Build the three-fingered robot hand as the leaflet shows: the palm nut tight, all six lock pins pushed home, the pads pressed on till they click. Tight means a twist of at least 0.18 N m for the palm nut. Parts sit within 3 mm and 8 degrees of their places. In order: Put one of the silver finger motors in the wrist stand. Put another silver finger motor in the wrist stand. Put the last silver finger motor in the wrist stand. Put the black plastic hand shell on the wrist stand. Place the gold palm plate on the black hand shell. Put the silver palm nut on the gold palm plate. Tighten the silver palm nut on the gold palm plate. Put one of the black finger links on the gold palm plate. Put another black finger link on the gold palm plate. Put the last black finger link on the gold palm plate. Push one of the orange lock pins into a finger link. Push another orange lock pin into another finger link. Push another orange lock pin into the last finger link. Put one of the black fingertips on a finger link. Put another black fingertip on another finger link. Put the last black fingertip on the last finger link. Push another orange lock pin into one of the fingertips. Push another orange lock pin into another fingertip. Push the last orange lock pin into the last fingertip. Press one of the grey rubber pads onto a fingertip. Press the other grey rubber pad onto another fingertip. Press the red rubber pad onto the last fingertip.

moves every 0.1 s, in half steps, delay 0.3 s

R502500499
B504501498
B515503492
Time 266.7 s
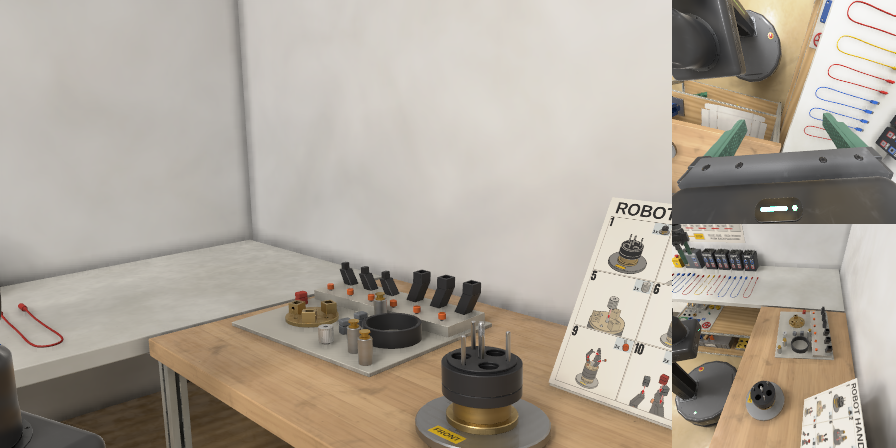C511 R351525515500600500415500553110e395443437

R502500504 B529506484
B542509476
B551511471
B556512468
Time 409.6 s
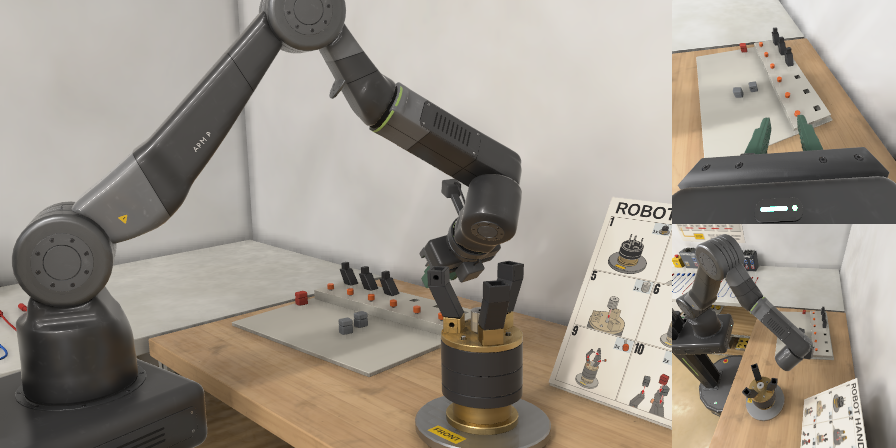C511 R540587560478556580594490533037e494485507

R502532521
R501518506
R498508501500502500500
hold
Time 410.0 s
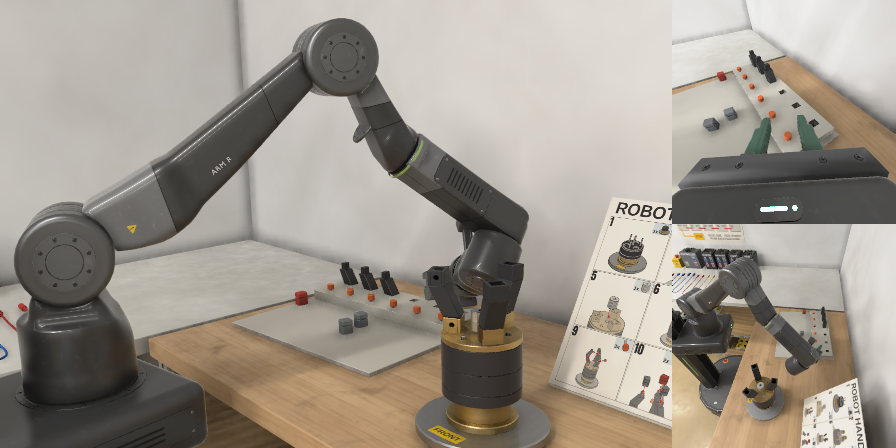C511 R543598573480542588598500522037e500496511

hold
hold
hold
hold
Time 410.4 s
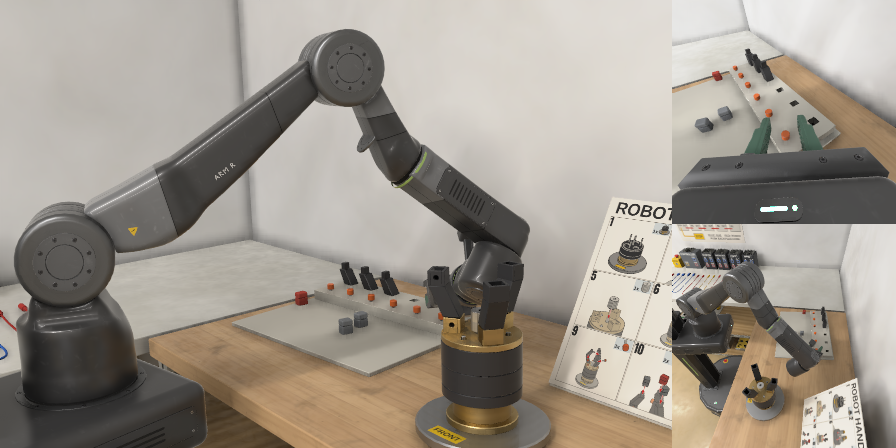C511 R543600574481542589598500521037e501497511

hold
R498510496500500500486
R498522496
R499526498
R497522499
R497512499
hold
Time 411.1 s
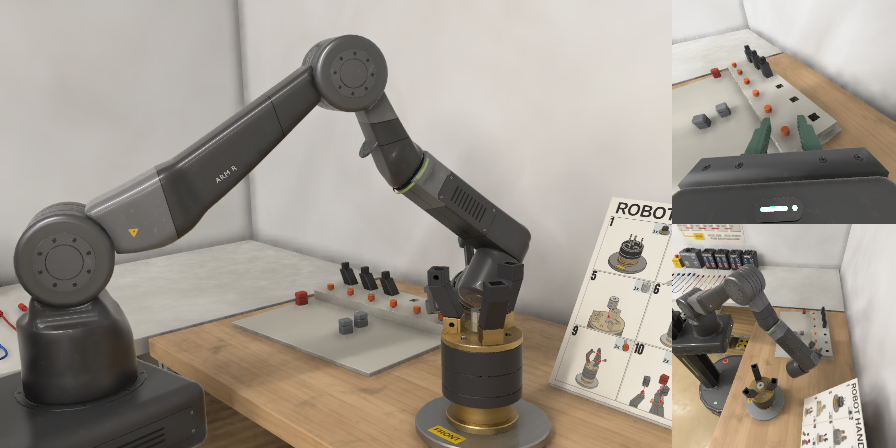C511 R543604573481542589598501521023e503500511

hold
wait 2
R497498499501500497477
hold
R497498499500500500500
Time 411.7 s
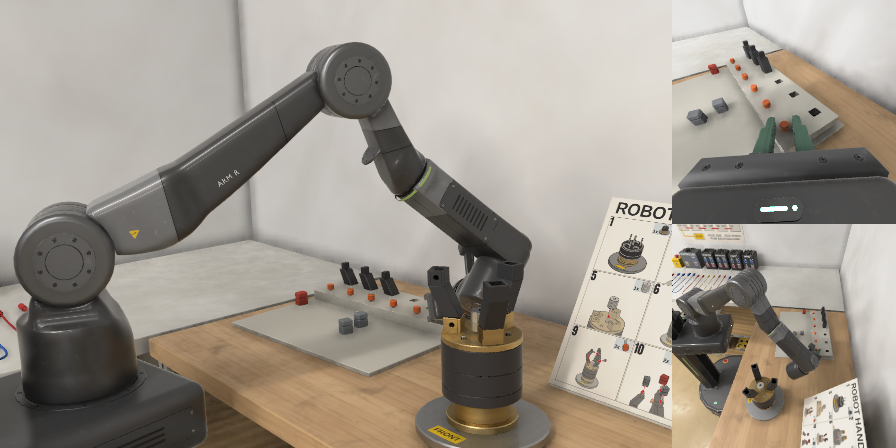C511 R543605573481542589598501521023e503501512

hold
hold
hold
R498494501
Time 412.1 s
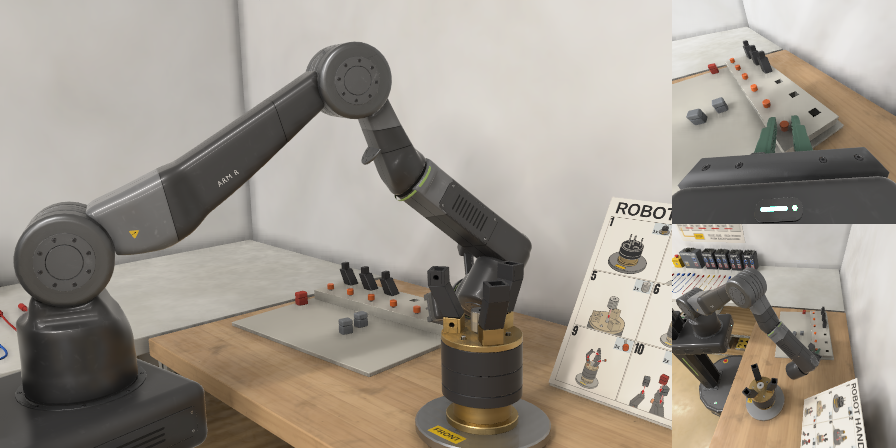C511 R543605573481542589598500521013e503501511

R498484501
R497470499
R497458499
R495454491494498501500
R494454476485492501500
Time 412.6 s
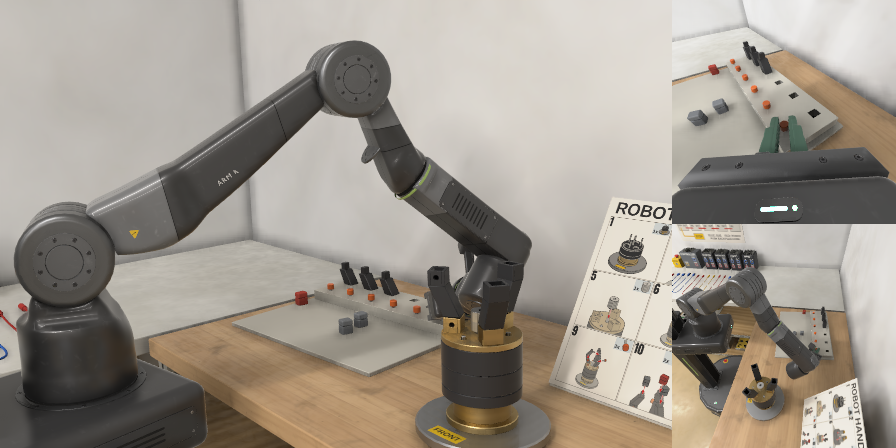C511 R543604573481542589598500521012e503500511

R491458451469486500500
R487464426453480500500
R486470411440476497500
R489476404434474493500
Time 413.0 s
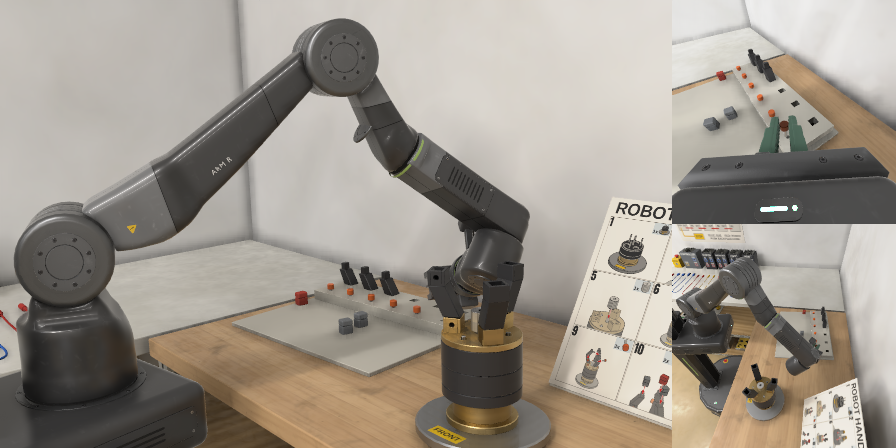C511 R543595571479547586597502523012e498492510

R491480403434476489500
R491482403435476486500
R493480403435474482500
R495478402435474477500
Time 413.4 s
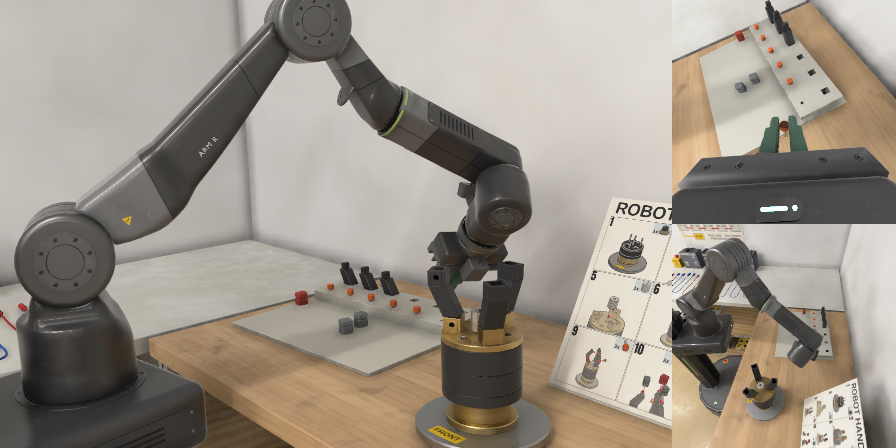C511 R541588550468580551592513538012e487479511

R496476401438474471500
R499474397441472467500
R501472396445470467500
R504474399451472466500
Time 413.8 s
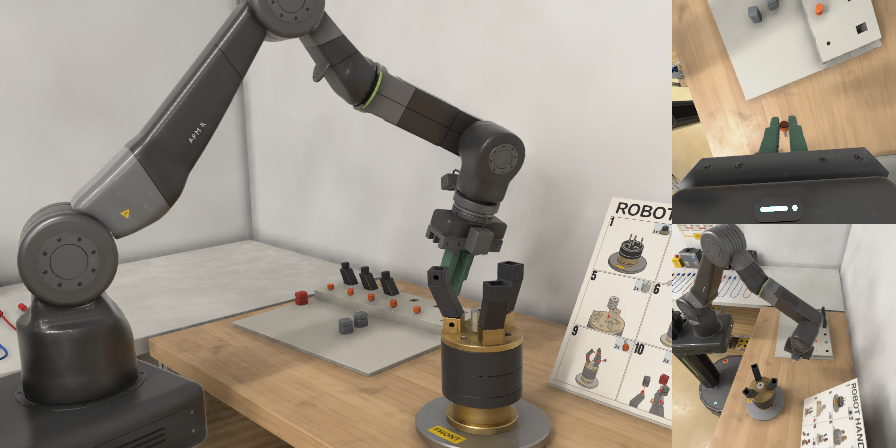C511 R540584531474596509587519545012e480473513

R504482411463476472500
R504496428477482481500
R506508450487488488500
R505514470493494495500
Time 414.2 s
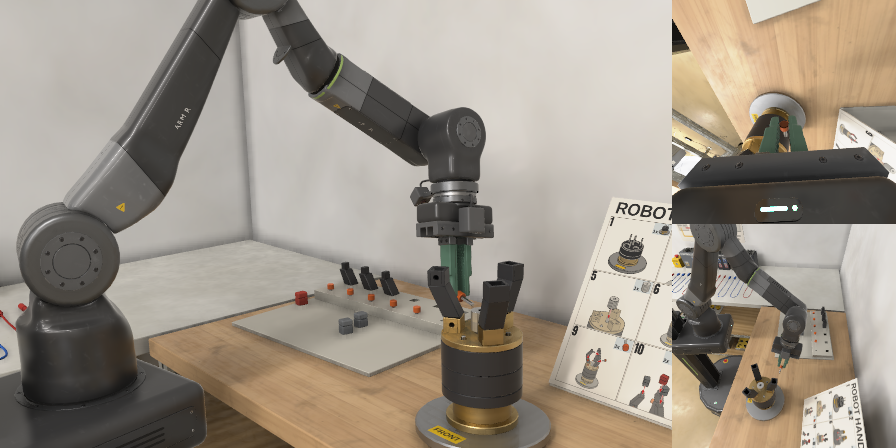C511 R541578506504593464581518556012e469464512

R502512486
R498506496
R497500499
hold
